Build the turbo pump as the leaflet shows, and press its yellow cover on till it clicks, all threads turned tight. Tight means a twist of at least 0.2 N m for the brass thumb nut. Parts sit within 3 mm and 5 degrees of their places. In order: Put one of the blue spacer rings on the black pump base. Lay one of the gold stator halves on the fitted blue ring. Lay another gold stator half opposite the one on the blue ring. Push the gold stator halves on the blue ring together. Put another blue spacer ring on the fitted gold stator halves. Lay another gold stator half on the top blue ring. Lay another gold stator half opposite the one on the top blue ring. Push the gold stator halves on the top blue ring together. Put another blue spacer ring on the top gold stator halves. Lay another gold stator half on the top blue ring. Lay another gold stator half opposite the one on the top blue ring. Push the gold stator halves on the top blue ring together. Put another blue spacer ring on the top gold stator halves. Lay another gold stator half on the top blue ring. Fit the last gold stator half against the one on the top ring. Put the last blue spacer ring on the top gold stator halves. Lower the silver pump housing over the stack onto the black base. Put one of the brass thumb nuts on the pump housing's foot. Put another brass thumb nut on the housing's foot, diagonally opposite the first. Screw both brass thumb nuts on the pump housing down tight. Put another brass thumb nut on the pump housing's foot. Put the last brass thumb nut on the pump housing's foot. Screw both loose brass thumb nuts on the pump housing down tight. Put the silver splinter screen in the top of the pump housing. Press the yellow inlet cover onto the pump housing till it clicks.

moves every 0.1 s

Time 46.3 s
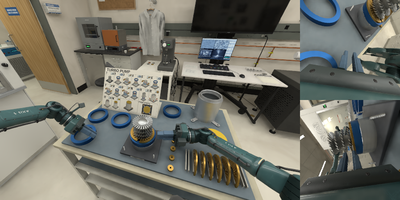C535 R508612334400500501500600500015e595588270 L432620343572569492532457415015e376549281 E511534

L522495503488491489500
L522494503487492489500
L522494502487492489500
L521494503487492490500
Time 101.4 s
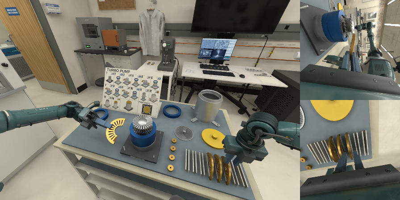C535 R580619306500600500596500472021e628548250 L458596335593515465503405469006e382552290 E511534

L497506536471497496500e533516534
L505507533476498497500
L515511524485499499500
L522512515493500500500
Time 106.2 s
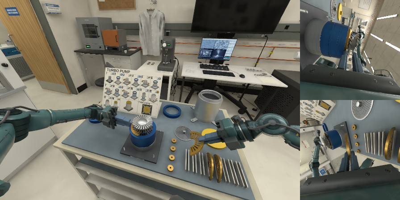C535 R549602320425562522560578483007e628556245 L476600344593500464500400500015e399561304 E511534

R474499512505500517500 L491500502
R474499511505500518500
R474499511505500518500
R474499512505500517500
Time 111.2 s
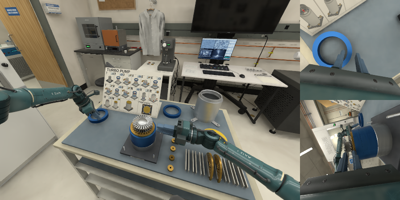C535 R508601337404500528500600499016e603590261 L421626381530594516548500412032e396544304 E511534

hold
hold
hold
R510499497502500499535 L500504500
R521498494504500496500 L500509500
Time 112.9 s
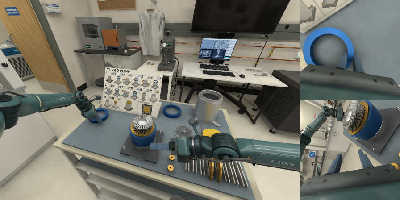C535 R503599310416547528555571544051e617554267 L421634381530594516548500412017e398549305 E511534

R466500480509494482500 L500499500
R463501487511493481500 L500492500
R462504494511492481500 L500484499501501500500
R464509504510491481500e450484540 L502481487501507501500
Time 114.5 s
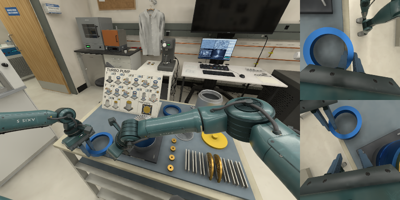C535 R463620321460588524552500585051e555548297 L431631324529594481448499415017e376544280 E511534

L500514500500500500513
L500508500
L500503500501500500500
hold
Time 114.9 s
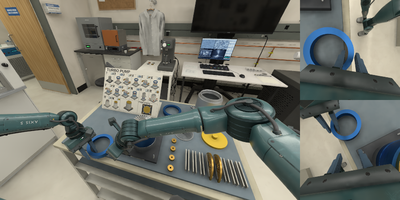C535 R463620321460588524552500585051e555548298 L431634324529594482448500415030e376544281 E511534

L499499500
L500492500
R499501500 L500483500500500500520
R488505503 L499473503499500498500
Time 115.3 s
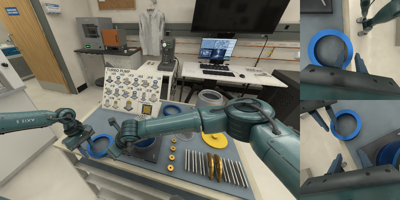C535 R462621321460588524552500585051e555548298 L431629324529594482448500415036e375544279 E511534

R476510506 L497468508498500496500
R476516512 L490482522497500495500
R484520516 L484502536496500495500
R493514512 L483511541497500495500
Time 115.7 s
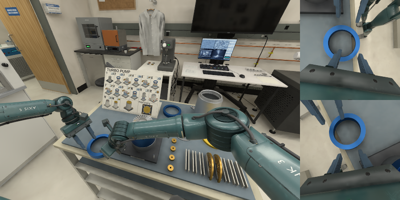C535 R453628326460589524552500585051e545554296 L426623335536590478448500415050e377543283 E511534

R499505505 L485512536498500496500
L489508525498500497500
L493505516499500498500
L496503508
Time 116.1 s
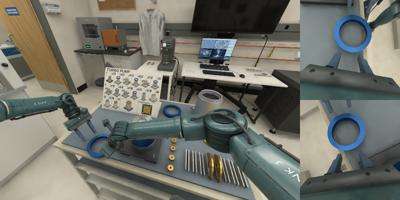C535 R453628327460588524552500585051e544555296 L421627345540588475448500415050e384546292 E511534

hold
hold
hold
hold
hold
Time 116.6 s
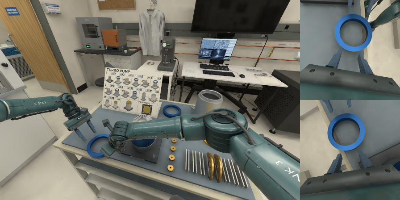C535 R453628327460588524552500585051e544555296 L421627346540588476448500415050e384546293 E511534

R499503500 L500506500
R499507500 L500512500
R498511500 L501515499
R497512501 L502514499
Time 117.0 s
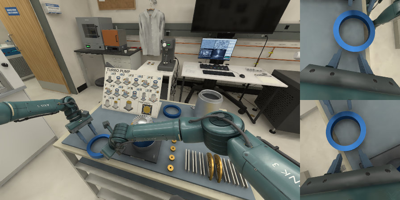C535 R453632327460588524552500585051e543557295 L422632345540588476448500415050e385548294 E511534

R497511502 L501508499
R497508502 L501502500
R496504502 L503500499
R494501503 L506500497
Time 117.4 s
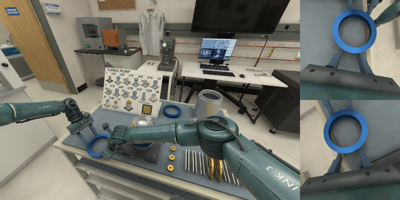C535 R451635328460588524552500585051e541560294 L423633345540588476448500415050e386549294 E511534

R493500504 L507500496
R492499504 L508500495
R492499504 L509500495
hold
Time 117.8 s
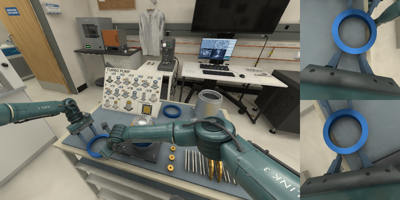C535 R451635328462589523552500585052e539560294 L422633345539589478449501414051e385548293 E511534

R492496504 L510498495
R492493504 L510494495
R492486504 L510488494
R493478503 L510483494
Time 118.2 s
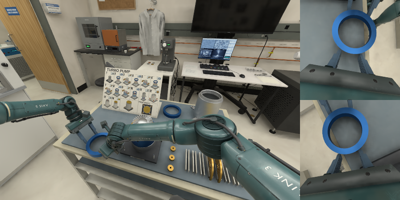C535 R451632328462590523552500585052e539559294 L422629345538590478449501414052e384547292 E511534

R493471503 L511477494
R493467503 L511471494
R494462503 L511465494
R495458503e505476503 L513462494e498487494
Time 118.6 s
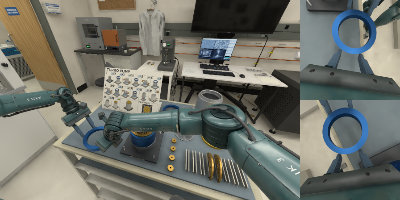C535 R451618328463590523552500585052e542551296 L423616345538590478449501414052e382543289 E511534

R498455504 L516459495
R501455504 L519459496
R507456504 L524459496
R512459505 L530463496
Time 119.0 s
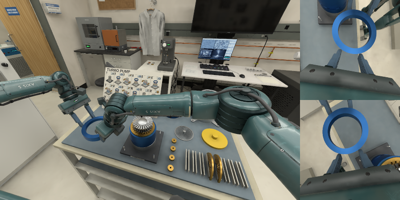C535 R456601329463590523553500585052e547540297 L428598345538590478449500414052e381538288 E511534

R519465506 L537468498
R525470506502499503500 L544474499
R530478507 L548482499e515490517
R533484507 L551487499e517490518
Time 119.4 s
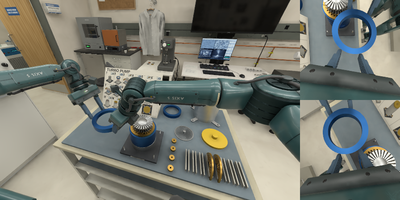C535 R472590331463590523552500585052e561534297 L443589347538590478449500414052e385534293 E511534

R534490507 L553492499e519492519
R534493507 L552496499
R533496507 L552500499
R531499507 L550502499
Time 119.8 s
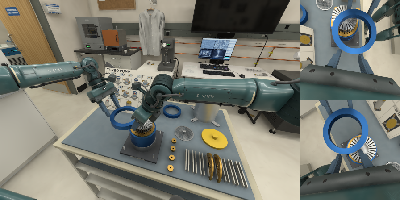C535 R490590332463590523552500585052e578533294 L461588348538590477449500414052e393531301 E511534

R527500506 L546503499
R523501505 L542504498
R517501505 L535503497
R511501504 L530502497e516498510
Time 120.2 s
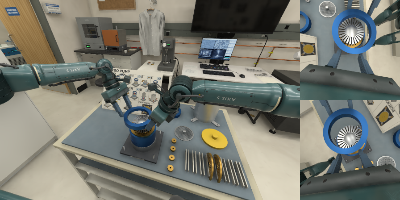C535 R502591334463590523553500585052e590535289 L474589350538590477448500414052e402531307 E511534

R505499504 L524502496
R500498503 L519501495
hold
R492497502
hold
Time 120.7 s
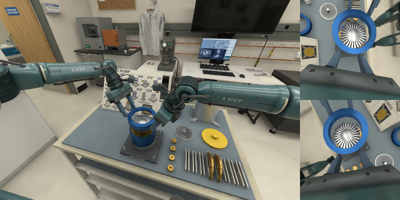C535 R506592334463590523553500585052e593536288 L477590350538590477448500414052e405530309 E511534

hold
hold
R491501502 L510504494
R491506502 L510509493
R491513502e497505502 L510516494
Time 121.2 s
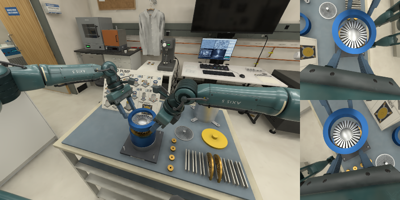C535 R506595334463590523553500585052e593537288 L477593350538590477448500414052e405531309 E511534

R491517502e498509502 L510520494
R491517503e498512502 L510520494
R491514503 L510517494
R491509502 L510513494
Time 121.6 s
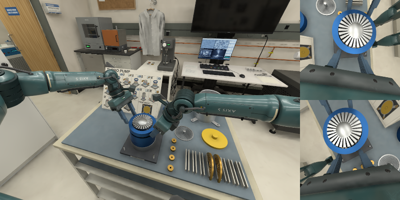C535 R506603333463590523553500585052e593540288 L477601350538590477448500414052e405535310 E511534

R491504503 L510508494
R491502503 L510506494
R491501503 L509505494
L509503494
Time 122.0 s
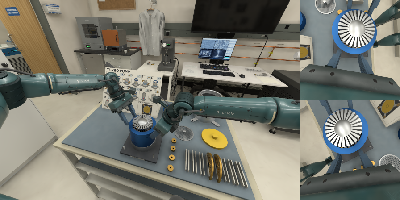C535 R506605334463590523553500585053e593542289 L477603350538590477448500414052e405536310 E511534

R491500502
hold
hold
hold
R495498501 L506501497
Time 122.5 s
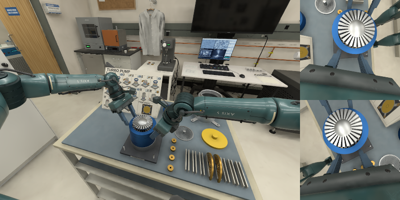C535 R506605334463590523553500585052e593542289 L477603350538589477448500414052e405536310 E511534

R500496499501499503469 L502499499498501498469
R510494494500500503500 L495495504499501498500
R523494489499503501500 L487488509501501498500
R539499485495510499500 L482476511504505500500
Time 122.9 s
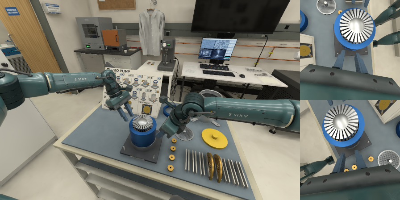C535 R513603330462589524556502583026e598541285 L474599352540589476446502416026e405536309 E511534

R550504483490516499500 L484465510507509501500
R554506482488518499500e533495472 L496467503508511501500
R554506482489519498500 L510476496509512501500e503484499
R554506483489519497500 L526487488509513502500
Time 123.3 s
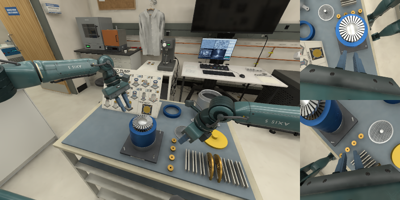C535 R537605322470594518577513562021e613540273 L474587353534592482432511427021e404530308 E511534

R554506482490519497500 L538495482508512502500
R554506483491520496500 L544499479508512502500
R554506483491520496500 L546500477508512502500
R554506482491520496500 L546501476508512502500e527489510
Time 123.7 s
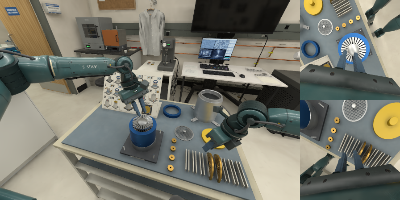C535 R560608314479597512593515535021e624540258 L493586343528595488420517443021e412526312 E511534

R554506482491520495500 L546501477508513502500e532488510
R555506483492520495500 L546502477508513502500
R555505483493521495500 L545505477507512503500
R555505483494521494500e509499470 L545507478507513503500
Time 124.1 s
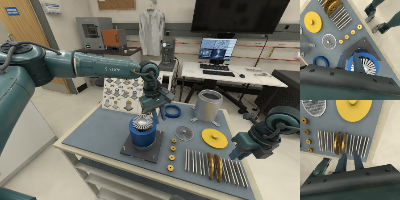C535 R585610306490599506599510502021e630540243 L513588333522597494409519462021e427522316 E511534

R554505483494520494500 L545509478507513503500
R549505485495518495500 L544512478506513503500
R540504487496515495500 L543514478506512503500e548497500
R528503490497511496500 L543516478507513504500e550499497
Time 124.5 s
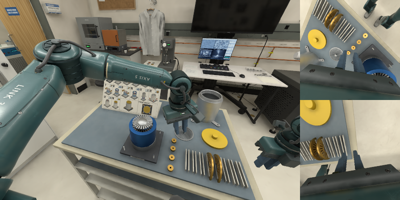C535 R604612299498600500597502476021e633541232 L533594323517599500403516483021e448521317 E511534

R517502494499507498500 L543517479507513504500e551504494
R508501498 L542518479506513504500
R503500500500501499500 L542517478505513504500
L543517478505513504500
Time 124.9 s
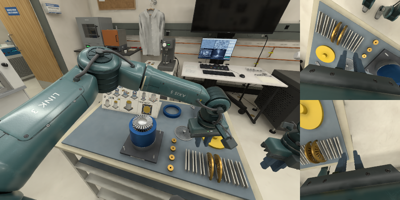C535 R608612298500600500596500472021e633541229 L552601313511599505401510504021e471524313 E511534

L540519480506513504500
L532526486506513505500
L522532493505512505500
L511531499504510504500
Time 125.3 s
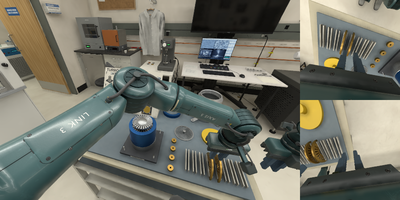C535 R608612298500600500596500472021e633541230 L564613307505599512403502523021e489533305 E511534

L503525503503507502500e507523498
L499514503501504501500
hold
hold
hold
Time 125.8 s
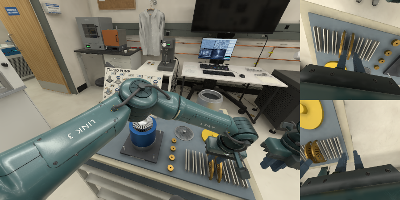C535 R608612298500600500596500472021e633541230 L564618308504599513404500528021e491539305 E511534

hold
L500503500
L500507501e500509501
L501511501e500514501
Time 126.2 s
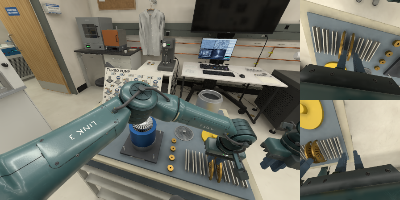C535 R608613298500600500596500472021e633541230 L564621309504599513404500528021e491541305 E511534

L500512502e501513500
L500511502e499510500
L500508501500500500479
L500504500
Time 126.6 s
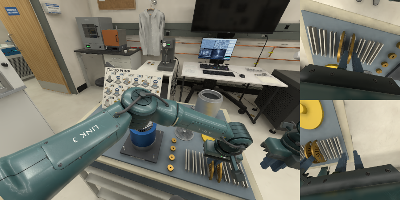C535 R608612298500600500596500472021e633541230 L564625309504599513404500528011e491545305 E511534

L500501500
hold
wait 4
L500499500
L500494500
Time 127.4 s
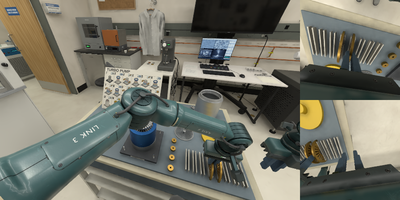C535 R608612298500600500596500472021e633541230 L564624309504599513404500528006e491545305 E511534

R499500500 L500487500
R494501502 L500475500
R487502504 L498466499500498499500
R475504507 L488468499497492495500
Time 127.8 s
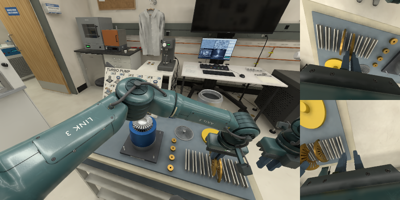C535 R603613300500600500596500472021e633541232 L563613309505599513403502526006e489539306 E511534

R463507510 L476474498494485491500
R454508513e491498536 L466482499491478487500
R450509515e487497542 L460487498489474485500
R454508513e485499540 L458489496487473486500
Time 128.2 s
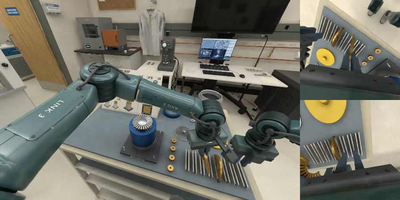C535 R584617305500600500596500472021e629541247 L548605308522597504403522490006e468533316 E511534

R462507510 L458489496485473487500
R473505507500500501500 L457489497483473487500
R484503504 L457489497482475488500
R492501502 L457488497481475489500
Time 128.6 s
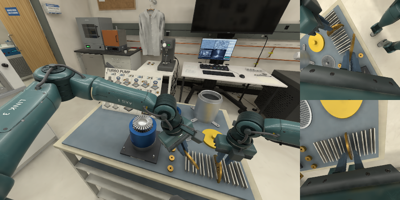C535 R573620308500600500596500472021e624542257 L529600307541591492421531447006e437535320 E511534

R498499501 L458489498480476490500
L457488500479476490500
L456489501478477491500
L456489503476478492500
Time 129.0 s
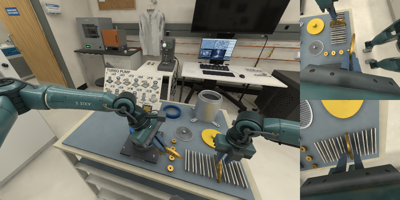C535 R573620308499600500596501472021e624542258 L510595307559579482451517414006e407542311 E511534

L457489505475479492500
L457490507474480493500
L457490508473482493500
L457492510472483494500
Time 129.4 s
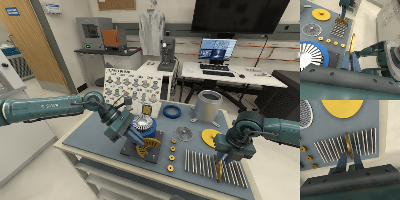C535 R573620308499600500596501472021e624542258 L491590310573563472479483404006e386547294 E511534

L458494513471484495500
L460497516470485495500
L461499519470487495500
L463501521470489496500
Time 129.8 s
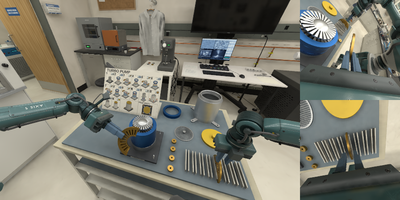C535 R573620308499600500596501472021e624542258 L473589318583543465496442419006e378549283 E511534

L464503524468490497500
L468505527467491497500
L473504530468492497500e512507518
L481504534468494498500
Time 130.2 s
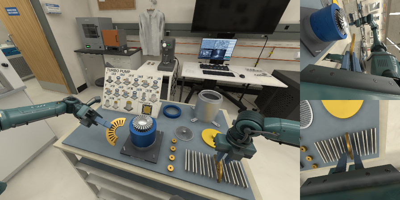C535 R573619308499600500596501472021e624542258 L459590331590520461501410457006e380552287 E511534

L488503539468496498500
L497506538471498498500
L506508535475499499500
L517510525485500500500
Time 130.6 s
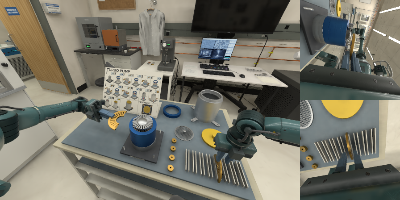C535 R573619308499600500596501472021e624542257 L459593347591502459500400496006e395559301 E511534

L523511514493500500500
L521510508
L515508504
L508504502
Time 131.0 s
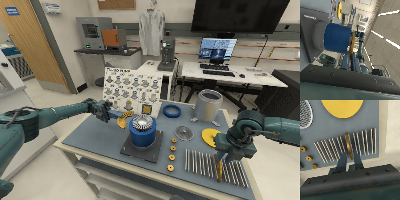C535 R573619308499600500596501472021e624542257 L467597350591500459500400500006e404564306 E511534

hold
hold
hold
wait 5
R500504501e498498503 L503501498500501500500
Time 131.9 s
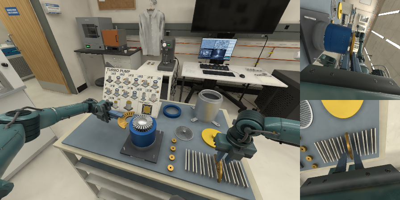C535 R573619308499600500596501472021e624542258 L467597350591500459500400500006e404564306 E511534

R500507501 L507502497
R500510501 L512502496
R500513500 L514501496
R500511500 L515500495
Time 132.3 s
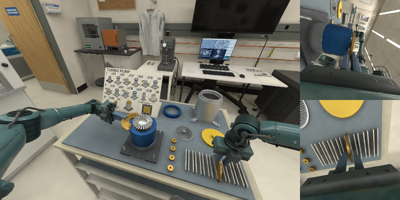C535 R573624309499600500596501472021e623543259 L472598348591500458500400500006e404564306 E511534

R500508500500500500479 L514500496
R500505500 L509501498
L505502499500500500510
L502502499500500500509
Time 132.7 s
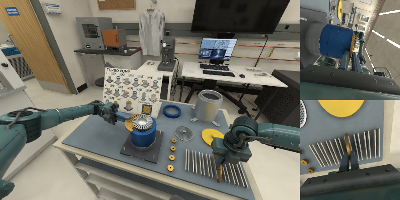C535 R573626309499600500596500472007e623544259 L476598347591500458500400500016e405565306 E511534

hold
hold
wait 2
R500498500 L499500501
R500494500 L492499503
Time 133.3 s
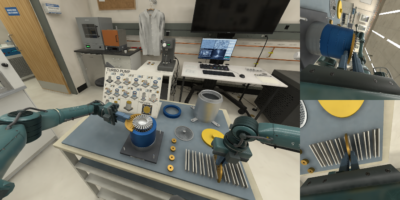C535 R573625309499600500596501472007e623544259 L475598348591500458500400500015e405565306 E511534

R500487500 L487499506
R500477500 L487499506
R498469500500500501500 L491497502
R494470502501500505500 L493492494
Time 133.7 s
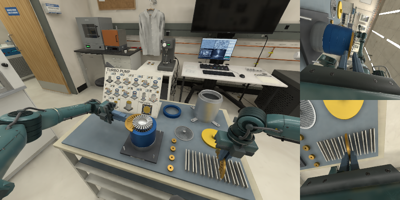C535 R572614309498600500596502472007e624541257 L470597349591500458500400500015e405565306 E511534

R489477504502499509500 L494488486e480487491
R483486507504499512500 L499491488
R480493509505500515500 L505497494
R478496510504500518500 L509500498
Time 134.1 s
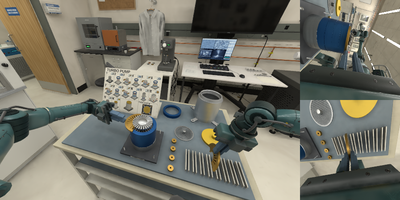C535 R565609312478597506593523473007e626541254 L471594345591500458500400500015e399561304 E511534

R478495510505500518500 L511500498
R478495510505500518500 L512500496
R478495510505500518500e503506495 L511500496
R478494510506500518500 L510500497
